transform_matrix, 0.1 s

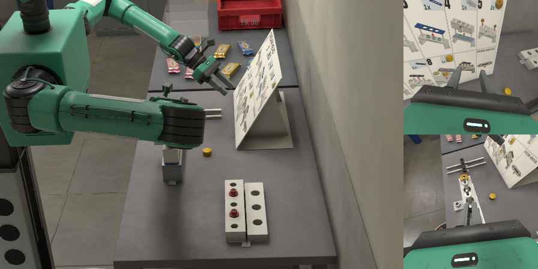R 377 115 169, 10 77 -64, 99 -12 1, 7. L 560 371 161, 72 -34 -60, -43 -90 0, 44. Base. Camera 558 -1699 1195, -4 86 -51, 100 2 -5
right matrix: 0.072 0.993 0.096 0.377 0.632 -0.120 0.766 0.115 0.772 0.005 -0.636 0.169; gripper: 0.007
left matrix: 0.543 -0.428 0.722 0.560 -0.255 -0.904 -0.344 0.371 0.800 0.003 -0.600 0.161; gripper: 0.044
base: 0.000 0.000 0.000

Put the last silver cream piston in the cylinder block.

right matrix: 0.077 0.993 0.093 0.377 0.639 -0.121 0.760 0.115 0.765 0.001 -0.644 0.155; gripper: 0.000
left matrix: 0.544 -0.428 0.722 0.559 -0.254 -0.904 -0.344 0.372 0.800 0.003 -0.600 0.160
